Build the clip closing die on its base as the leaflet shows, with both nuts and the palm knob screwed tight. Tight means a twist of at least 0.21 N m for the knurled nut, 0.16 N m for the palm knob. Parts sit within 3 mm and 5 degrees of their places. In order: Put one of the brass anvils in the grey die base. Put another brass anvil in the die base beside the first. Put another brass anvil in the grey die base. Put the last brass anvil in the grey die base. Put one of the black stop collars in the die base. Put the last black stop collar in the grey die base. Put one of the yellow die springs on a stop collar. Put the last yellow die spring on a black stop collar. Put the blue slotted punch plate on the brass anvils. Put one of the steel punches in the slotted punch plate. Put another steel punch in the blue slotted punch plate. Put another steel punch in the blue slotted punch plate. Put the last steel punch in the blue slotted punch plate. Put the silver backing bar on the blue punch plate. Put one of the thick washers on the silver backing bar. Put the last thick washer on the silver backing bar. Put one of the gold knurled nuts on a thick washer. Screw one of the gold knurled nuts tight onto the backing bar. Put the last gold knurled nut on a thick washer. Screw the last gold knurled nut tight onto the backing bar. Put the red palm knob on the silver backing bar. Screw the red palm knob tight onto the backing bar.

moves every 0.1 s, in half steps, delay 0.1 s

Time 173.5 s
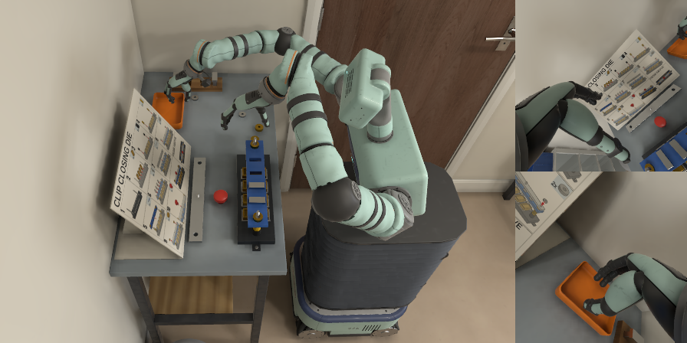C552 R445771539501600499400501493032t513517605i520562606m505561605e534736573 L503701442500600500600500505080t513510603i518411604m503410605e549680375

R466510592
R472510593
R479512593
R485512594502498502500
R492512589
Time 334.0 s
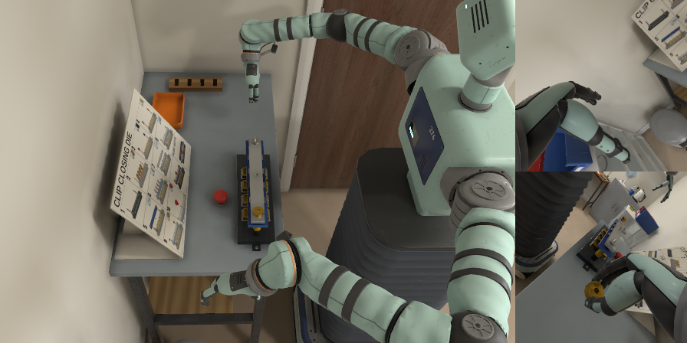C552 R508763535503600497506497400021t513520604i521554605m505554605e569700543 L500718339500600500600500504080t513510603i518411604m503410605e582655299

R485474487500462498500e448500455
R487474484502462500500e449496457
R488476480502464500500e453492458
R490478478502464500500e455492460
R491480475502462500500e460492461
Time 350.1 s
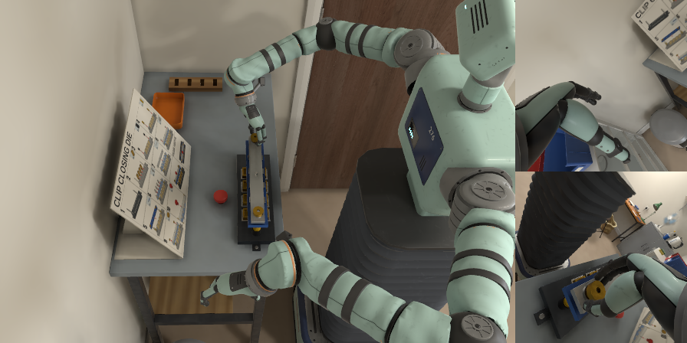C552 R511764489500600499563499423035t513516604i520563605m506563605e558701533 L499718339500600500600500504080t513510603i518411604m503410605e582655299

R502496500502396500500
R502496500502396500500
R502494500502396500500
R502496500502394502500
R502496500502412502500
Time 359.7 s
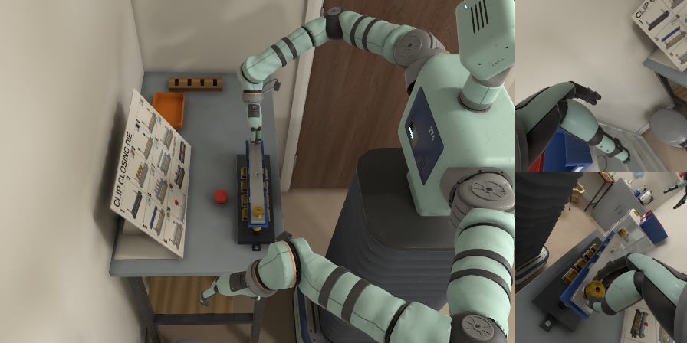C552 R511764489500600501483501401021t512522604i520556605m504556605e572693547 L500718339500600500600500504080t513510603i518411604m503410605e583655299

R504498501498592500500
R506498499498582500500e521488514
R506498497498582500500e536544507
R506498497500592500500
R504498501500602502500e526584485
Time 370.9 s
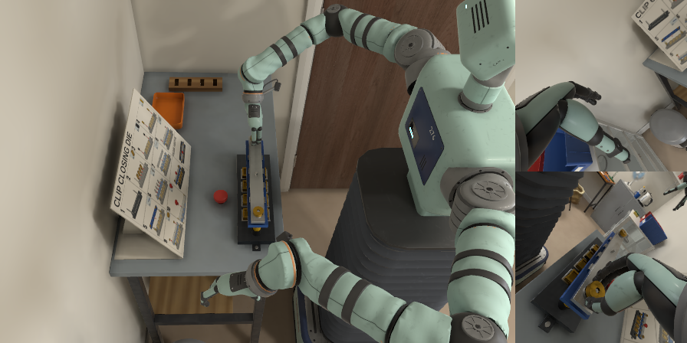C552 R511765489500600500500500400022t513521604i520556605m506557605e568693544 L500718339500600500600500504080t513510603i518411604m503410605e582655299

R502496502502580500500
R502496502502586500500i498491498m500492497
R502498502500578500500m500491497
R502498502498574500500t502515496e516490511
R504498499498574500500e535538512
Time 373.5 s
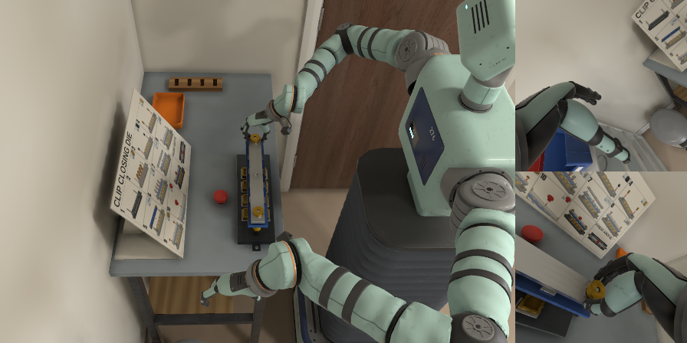C552 R511765489501600500400501501035t514516604i520564606m505563605e580705546 L500718339500600500600500504080t513510603i518411604m503410605e582655299

R502496502498398500500t499500500
R502496500498406500500i500499500
R500496500496416501500e468430502
R498496502498422500500
R497494505500424500500
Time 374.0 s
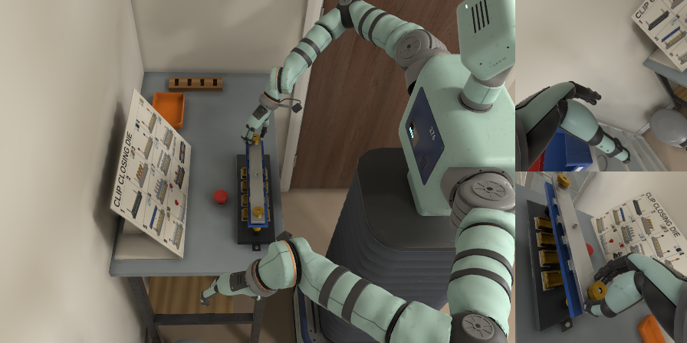C552 R512765489500600501433501426035t513516604i520563606m505563605e575688550 L499718339500600500600500504080t513510603i518411604m503410605e582655299

R500494502498422500500
R502494500496414501500
R502496498498404498500
R502496498498400498500
R502496498500400500500
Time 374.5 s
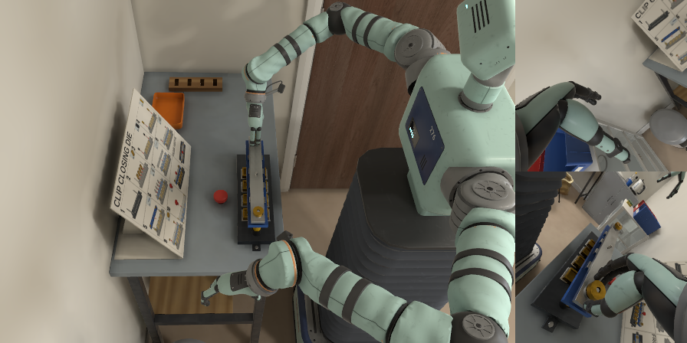C552 R511765489500600500511500401035t513516604i520563606m505563605e566695542 L500718339500600500600500504080t513510603i518411604m503410605e582655299

R502496498500400500500
R502496498500400500500
R502496498502400500500
R502496500502400502500
R502498500502398502500
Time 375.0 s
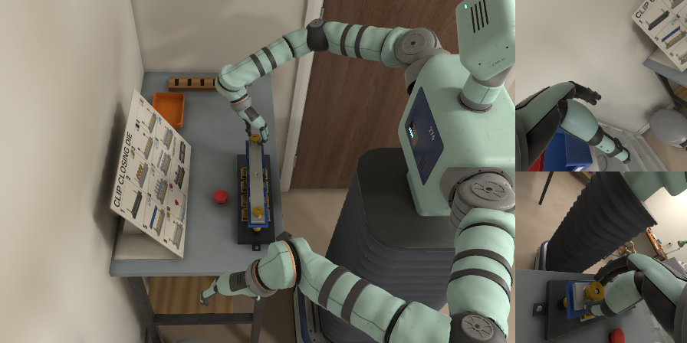C552 R511764489500600498587500450035t513516604i520563606m505563605e552698527 L499718339500600500600500504080t513510603i518411604m503410605e583655299

R502498500502400500500
R502496500502430500500
R502496500502470502500
hold
R501498504502500500500
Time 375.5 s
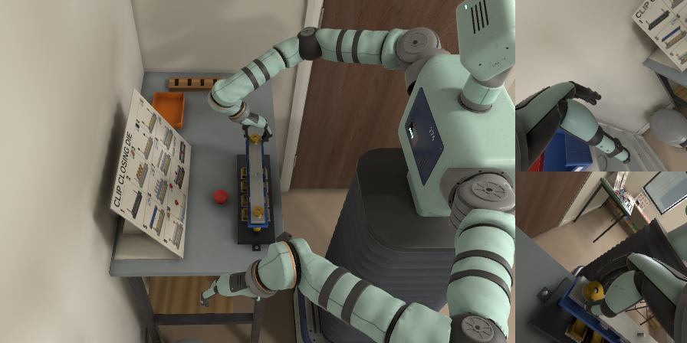C552 R511764489500600499600500499035t513516604i520563606m505563605e547698520 L500718339500600500600500504080t513510603i518411604m503410605e583655299

hold
hold
R502496500t500501500i500497499m500499500
Rt500505500i500493499m500495500
hold
Rt500505500i500495500m500495500
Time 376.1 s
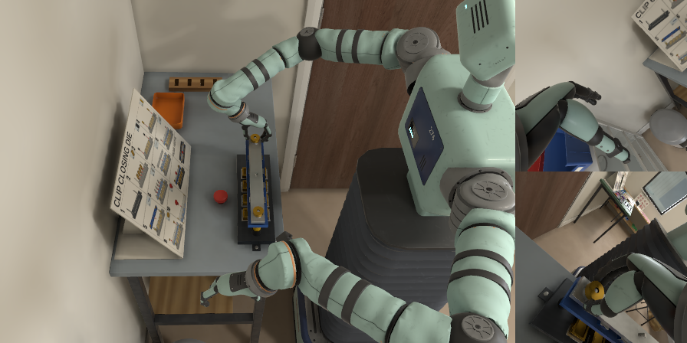C552 R511764489500600500600500499029t513518604i520558605m505560605e547698519 L499718339500600500600500504080t513510603i518411604m503410605e583655299

R502498500500502500500t500499500i500496500m500495500
Rt500499500i500501500m500495500
R502496500500508500500t500501500i499500500m500499500
R502496500500518500500t501512498i499494499m500495498
R502498502500538500500t502521494i498489497m500491496
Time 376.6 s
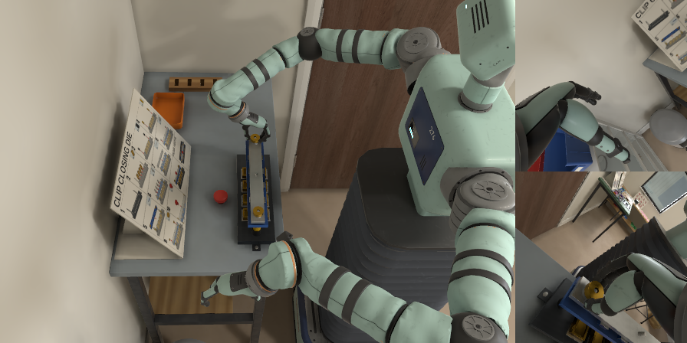C552 R511764489500600500600500494025t513519605i520557605m505556606e547698520 L500718339500600500600500504080t513510603i518411604m503410605e583655299

R502498502500560500500t502521494m499490496
R502498500500572500500t502521494i498489497m499489496e523496534
R502498500498574500500
R502498502498574500500t502522493i498488497
R502498500500568500500t502525491i498487496m500488495
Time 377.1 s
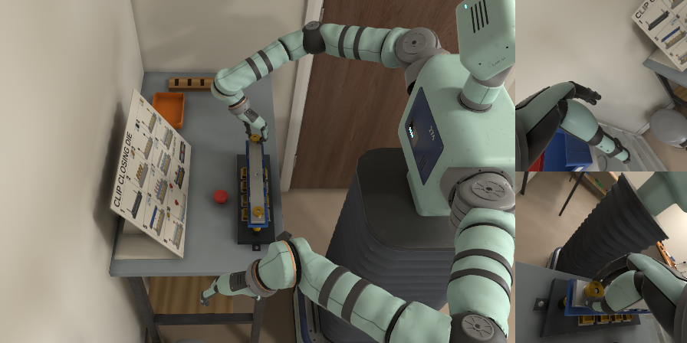C552 R511764489500600500579500438021t513521605i520555605m505555605e554697530 L500718339500600500600500504080t513510603i518411604m503410605e583655299

R502498500500540500500t503528489i498486495m500487494
R502498500498514500500t503526490i498487495
Rt503523492i499488496m499489495
Rt502521493i499490497m499490496
R502498500500506502500t503524492i498488496m499489495
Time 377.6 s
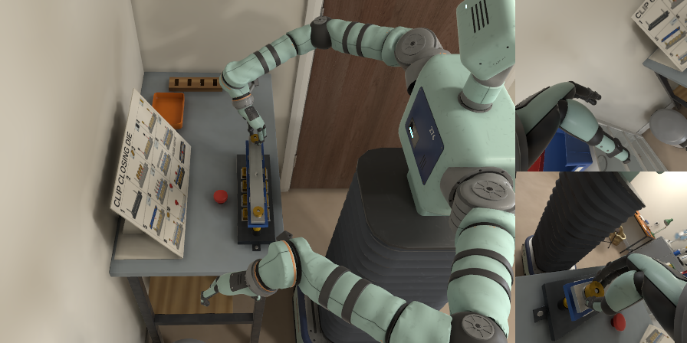C552 R511765489501600499560499420021t513521604i520554605m505555605e557697533 L500718339500600500600500504080t513510603i518411604m503410605e582655299

R502498500500542500500t502521493i498490497m500490496
R502498500500572500500t502524492i498489496m500489495
R502496502500554500500t502523493i498489497m500490496
R502496502498520500500t503525491i498488496m499488495
Rt504524492i498489496m499488495
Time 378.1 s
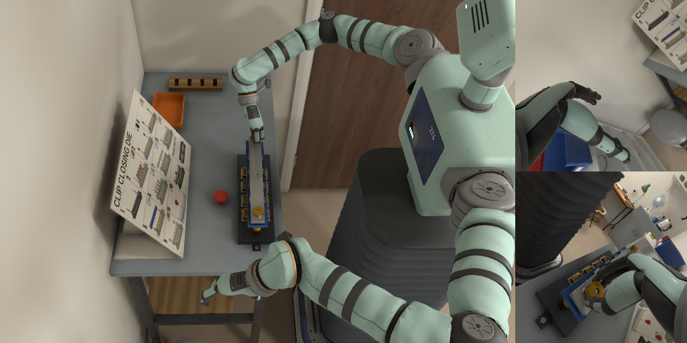C552 R511764489500600500527500404021t511521604i520555605m505556605e564697540 L500718339500600500600500504080t513510603i518411604m503410605e583655299

Rt504522493
R502498500500508500500t504526490i498487495m500487494
R502498500502544500500t504529489i498485495m500485494e521486522
R502496500500574500500
R502496502498554500500i497486495m499486494
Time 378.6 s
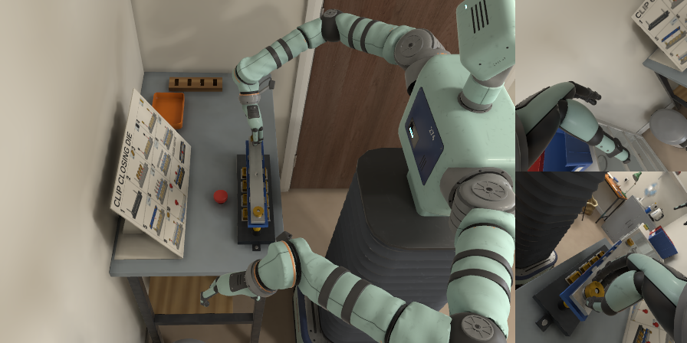C552 R511765489501600500505500400021t511521604i521554605m506555605e568694544 L499718339500600500600500504080t513510603i518411604m503410605e583655299

Rt506529489
hold
hold
R502496500500524500500
R502496500500544502500
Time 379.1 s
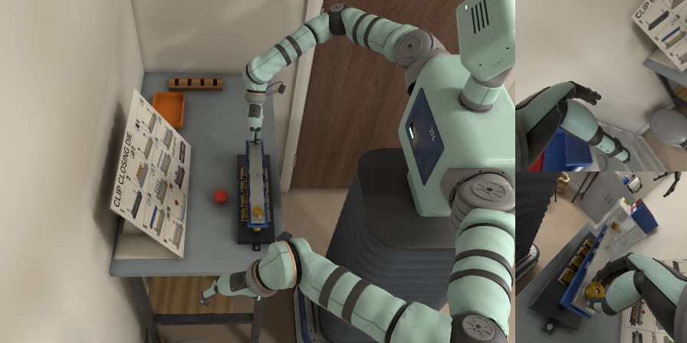C552 R511765489501600499487499401021t511521604i520554605m505556605e571693546 L499718339500600500600500504080t513510603i518411604m503410605e582655299

R502496502500532502500
Rt508529488
hold
hold
R500498502502536500500
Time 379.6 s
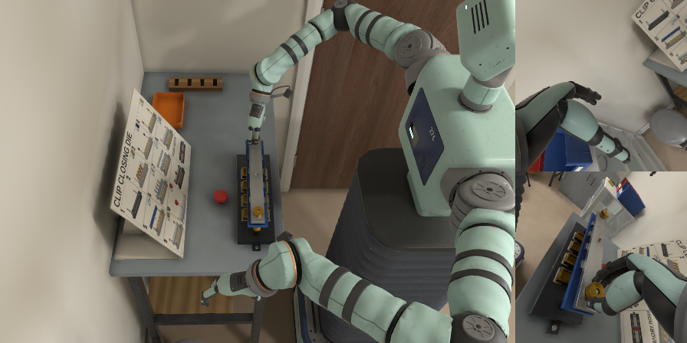C552 R511765489500600500468500405021t510522604i520554605m505556605e573692548 L500718339500600500600500504080t513510603i518411604m503410605e582655299

R500498502502570500500
R502496502498554500500
R502496500498522500500
Rt511528489i496485495m500484493
hold
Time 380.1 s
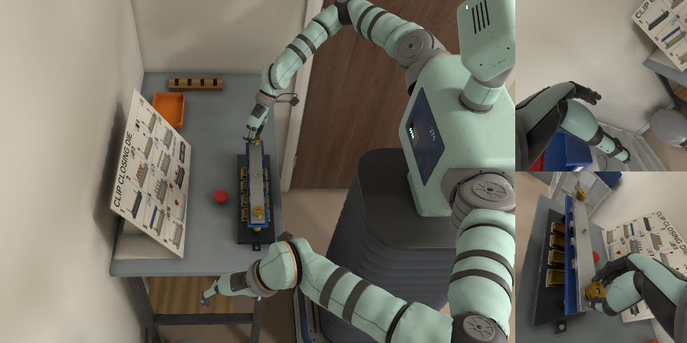C552 R511765489500600500438500422020t508523604i521554605m505556605e574687549 L500718339500600500600500504080t513510603i518411604m503410605e582655299

R502496502500502500500
R502498502500520500500t513529488i497484494
R504498499500540500500
R506496499500534500500
R504496499500516500500
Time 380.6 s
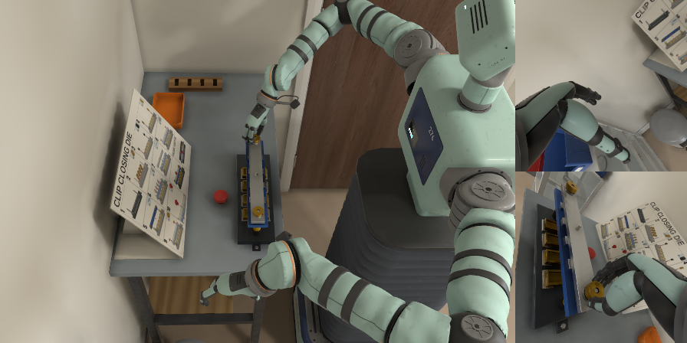C552 R511765489500600500425500433019t508523604i521554605m506555605e576688550 L499718339500600500600500504080t513510603i518411604m503410605e583655299

hold
Rt515529488
hold
R506498499500520500500t516529488
R506498499500542500500
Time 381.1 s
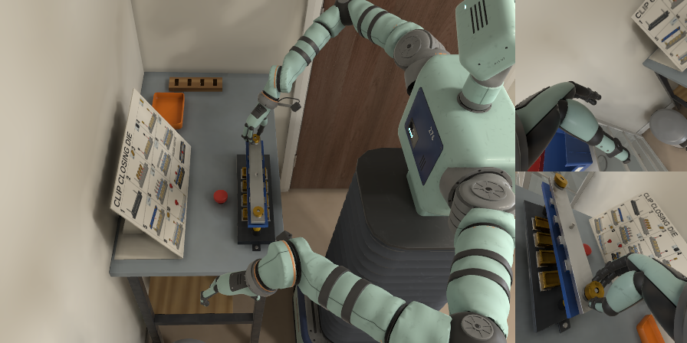C552 R511765489500600500420500440019t508523604i521554605m506555605e576689550 L499718339500600500600500504080t513510603i518411604m503410605e583655299

R504496499500536500500
Rt517529488i497484494
hold
Rt518529487
Rt516525490i496486495m498487495
Rt507511497i498494498m499495498
Rt500499500i500501500m501500500
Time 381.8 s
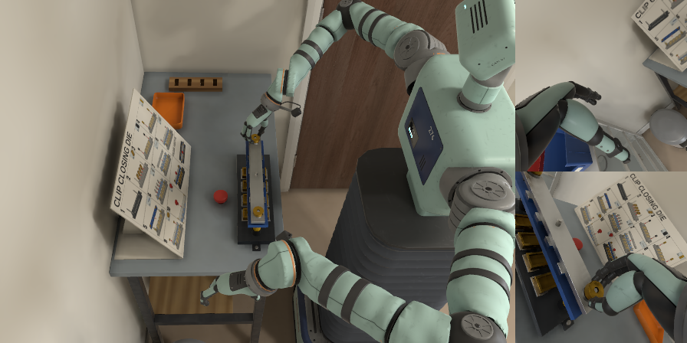C552 R511765489500600499412500453020t508523604i521555605m506555605e578692550 L499718339500600500600500504080t513510603i518411604m503410605e583655299

Rt500499500m501501500
Rt501498500i500502500m500501500
Rt501498500i500502500m500502500
Rt502496500i500504500m500504500
Rt504490500i499509500m500510499
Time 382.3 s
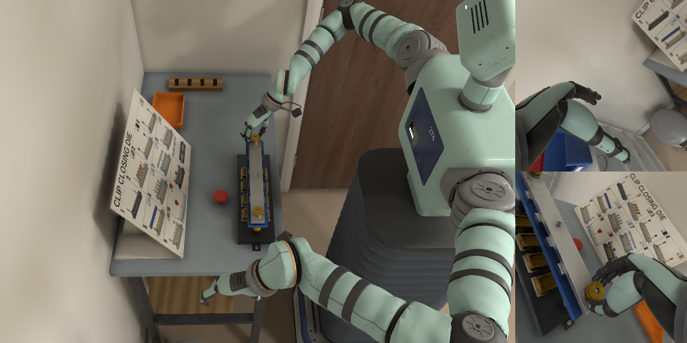C552 R511765489500600499411500453027t507519604i522558605m507559606e578692550 L500718339500600500600500504080t513510603i518411604m503410605e583655299

Rt504492501m499508500
Rt503496501i499505500m499504500
Rt502499500i499502500
hold
hold
Rt501500500
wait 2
R502478500t500496500i500505500m500505500
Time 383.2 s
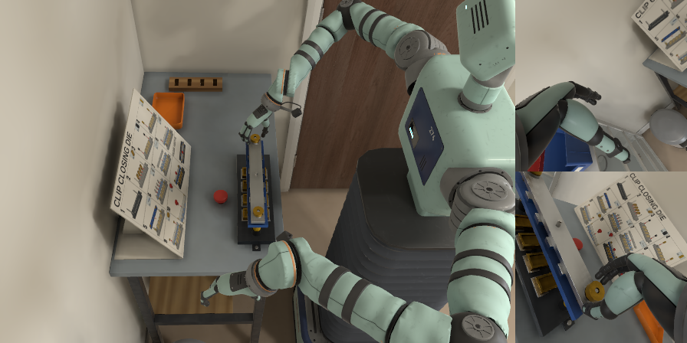C552 R511765489500600500411500454041t513512604i520566605m506566605e578692550 L500718339500600500600500504080t513510603i518411604m503410605e582655299

R502460500t500491500i500510500m500510500
R499462494500494500500
R493470487500484500500m500505500
R482478471500474500500i500501500
R468486453500466500500
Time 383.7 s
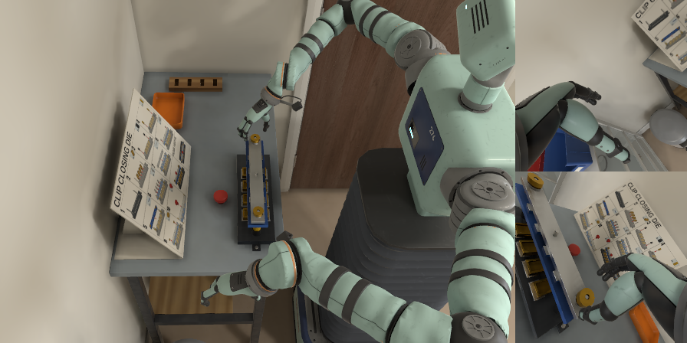C552 R510757487500600500416500446059t512504604i520576605m506576605e575687550 L500718339500600500600500504080t513510603i518411604m503410605e582655299

R459500439502464500500
R456514429500462500500
R453530426500462500500
R453544426500462502500
R454554430500462502500
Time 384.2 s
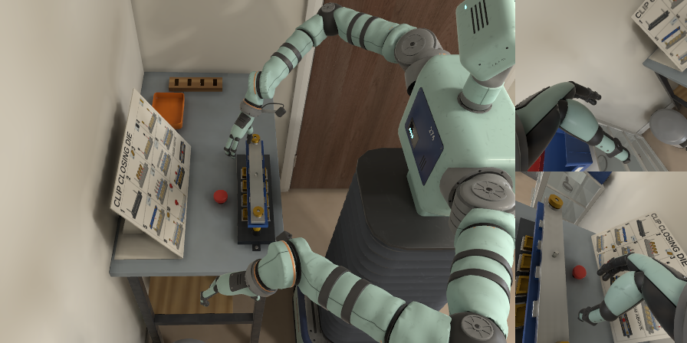C552 R497762469501600500439501420060t513503604i520575605m506576605e557695534 L499718339500600500600500504080t513510603i518411604m503410605e582655299

R457562435500462502500
R464566442498464502500
R474564452498466502500
R486556468500470502500
R497544484500478502500
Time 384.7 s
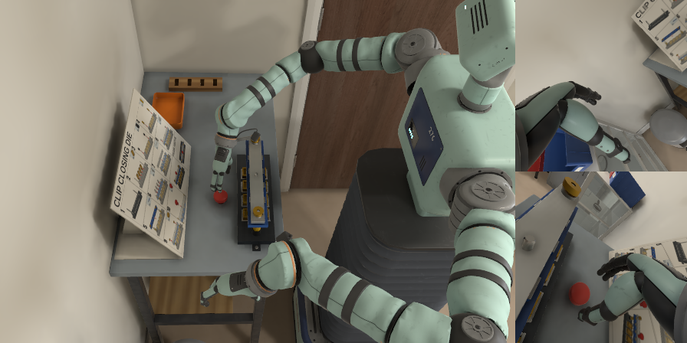C552 R487779453501600500470500404060t513503604i520575605m506576605e548711510 L499718339500600500600500504080t513510603i518411604m503410605e583655299

R501524496
R502506500500498502500
hold
hold
R503514504500500502500
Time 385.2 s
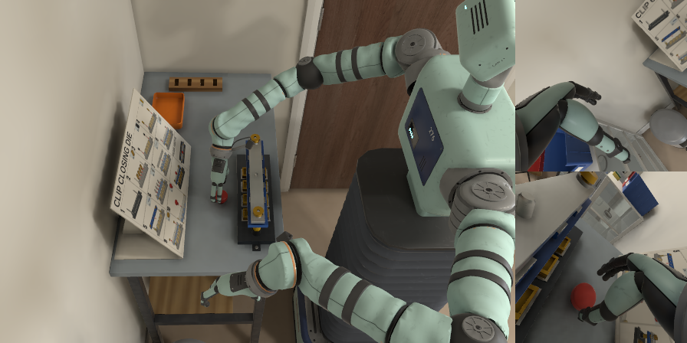C552 R486784451500600500477500403060t513503604i520575605m506576605e548713506 L500718339500600500600500504080t513510603i518411604m503410605e583655299

R503532504
R502534502
R502526502
R502512502
hold
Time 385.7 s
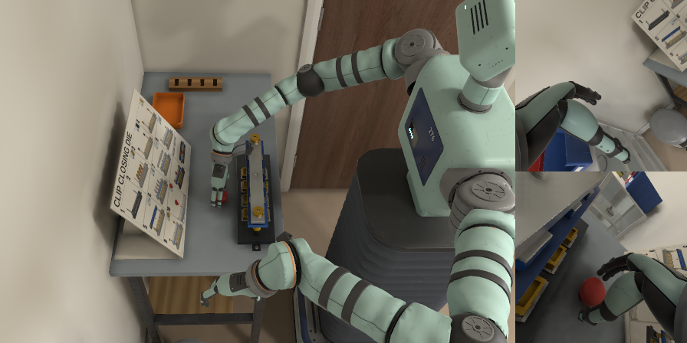C552 R486791451500600500478500403060t513503604i520575605m506576605e549717502 L499718339500600500600500504080t513510603i518411604m503410605e583655299

hold
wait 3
R503496504
hold
hold
hold
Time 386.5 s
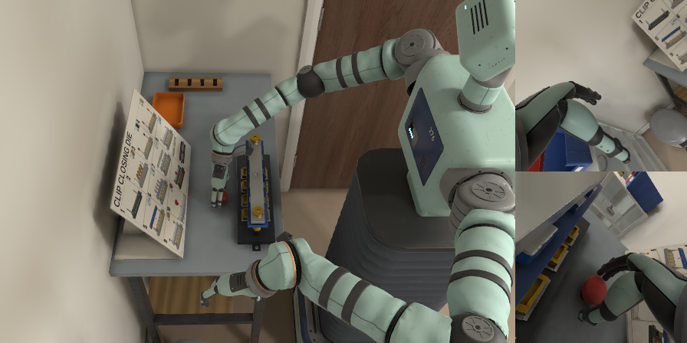C552 R486791452499600500477500403060t513503604i520575605m506576605e549717502 L500718339500600500600500504080t513510603i518411604m503410605e583655299

R502496500
R502496498
hold
R502498500
hold
hold
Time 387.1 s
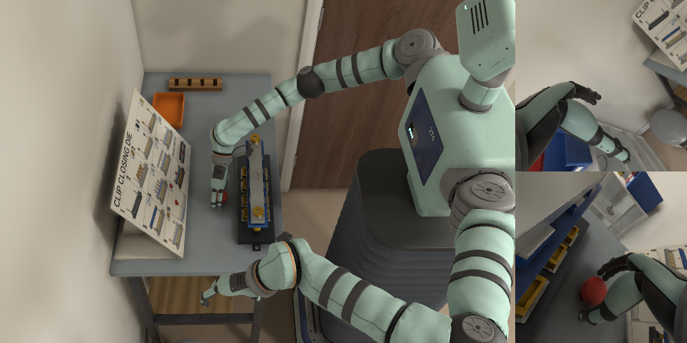C552 R486792451499600500477500403060t513503604i520575605m506576605e549717501 L500718339500600500600500504080t513510603i518411604m503410605e583655299

Rt500504500i500498500m500497500
Rt500507500i500495500m500495500
Rm500495500
Rt500506500i500495500m500495500
Rt500505500i500495500m500495500
Rt500504500i500495500m500495500
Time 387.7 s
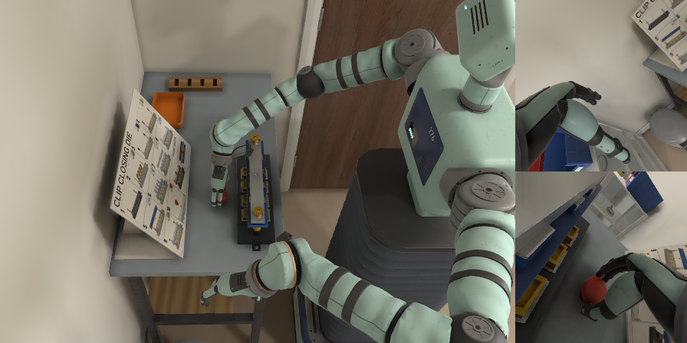C552 R486792451499600500477500403045t513511604i520569605m506569605e549717501 L500718339500600500600500504080t513510603i518411604m503410605e583655299

Rt500504500i500495500m500495500
Rt500504500i500495500m500495500
Rt500499500i500499500m500499500
Rt500507500i500497500m500497499
Rt501516498i499494499m500493498
R502496502t502522495i499491498m499491497
Rt502520495i499491498
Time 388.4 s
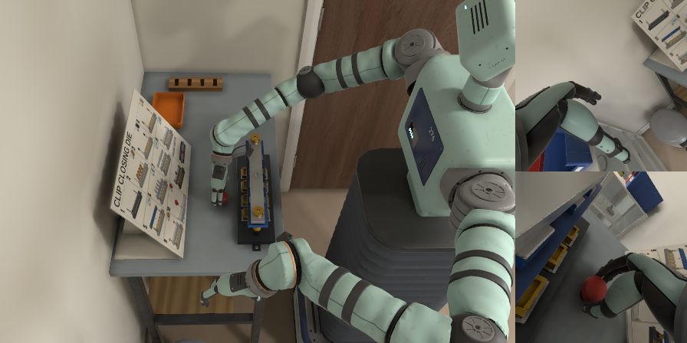C552 R486792451499600500477500403037t513515605i520564605m506564605e549717501 L500718339500600500600500504080t513510603i518411604m503410605e583655299

Rt502521495i499488498m500488497
Rt501520495
hold
hold
R504478501500494500500
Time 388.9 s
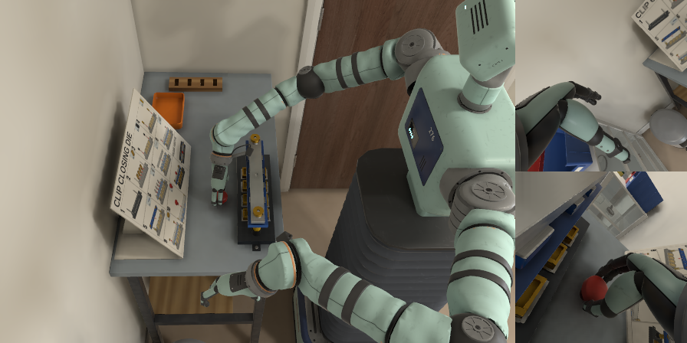C552 R486792451499600500478500403036t513515604i520564605m506564605e549717501 L500718339500600500600500504080t513510603i518411604m503410605e583655299

R504460501500488500500
R503454504500478500500
R503454504500468500500
R505456505500464500500e481474485
R507460505500462500500
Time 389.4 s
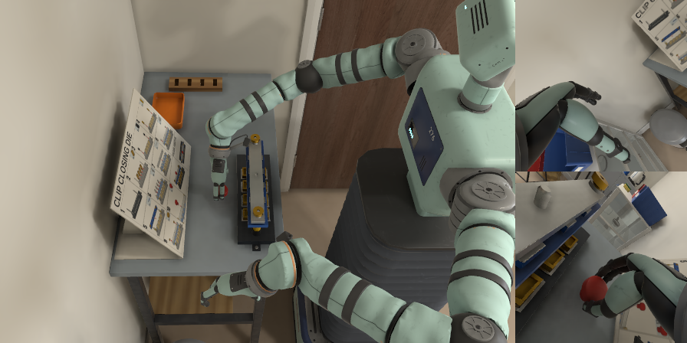C552 R486782451499600500497500400036t513515604i521564605m506563605e546711503 L500718339500600500600500504080t513510603i518411604m503410605e583655299

R507462505500462500500
R509466504500462498500
R509466506502462498500
R513466506502462500500
R518468507500462500500
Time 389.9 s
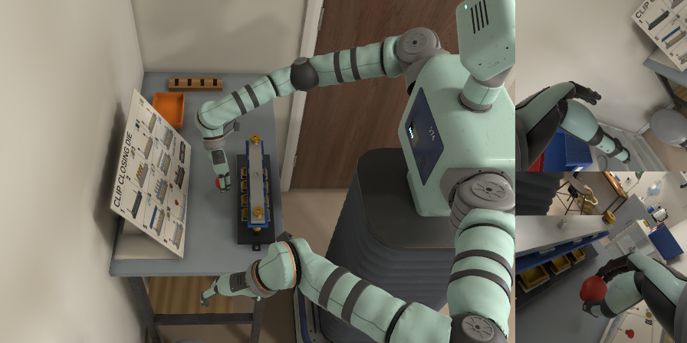C552 R488773453499600500533500406036t513515604i521564605m506563605e542706498 L500718339500600500600500504080t513510603i518411604m503410605e583655299

R520468506500462500500
R524468506500462500500
R527470505502462498500
R531470504502462498500
R535470503500462500500
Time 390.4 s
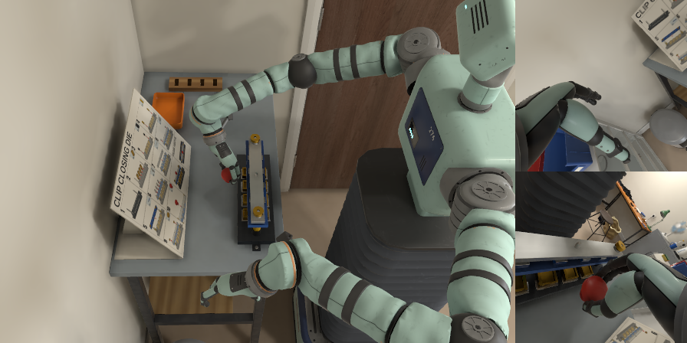C552 R494765454500600500565500424036t513515604i521564605m506563605e541703498 L500718339500600500600500504080t513510603i518411604m503410605e583655299

R540472504500464500500e497486515
R542474506502464498500e499486515
R544476506502462498500e498490513
R544480504500462498500e500492510
R541482502500462498500
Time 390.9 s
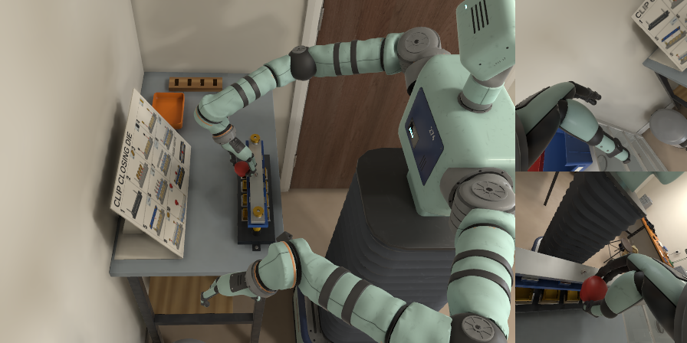C552 R504759455499600500587501451036t513515604i521563605m506563605e541700503 L500718339500600500600500504080t513510603i518411604m503410605e583655299

R540488504500464500500
R536494505500468500500
R529498504502474498500
R519498502502486498500
hold
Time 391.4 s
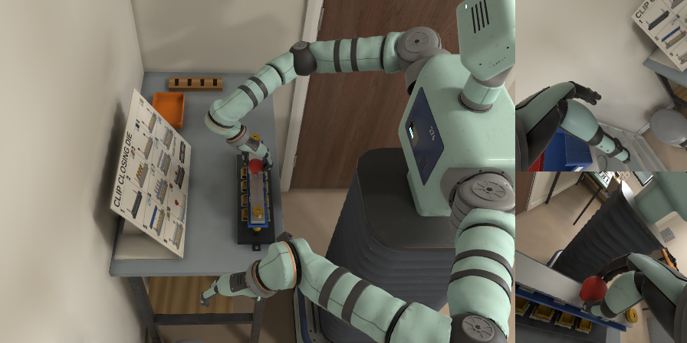C552 R513757455499600501598501479036t513515604i521563605m506563605e541699505 L500718339500600500600500504080t513510603i518411604m503410605e583655299

hold
Rt502522495m499490497
R502498502
R500502502498500500500
R498506502
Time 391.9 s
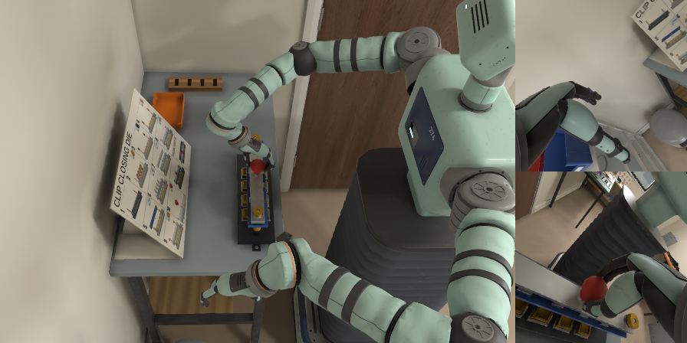C552 R513757455500600500598500479036t513515604i520564605m505563605e542700505 L500718339500600500600500504080t513510603i518411604m503410605e583655299

R498508502
R500508502
R502506502
hold
hold
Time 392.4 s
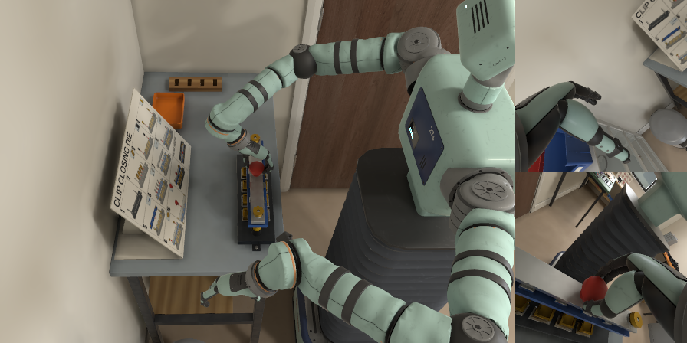C552 R512760455500600500598500479036t513515604i520564605m505563605e542701504 L500718339500600500600500504080t513510603i518411604m503410605e583655299

hold
R502502502
R502508502
hold
hold
hold
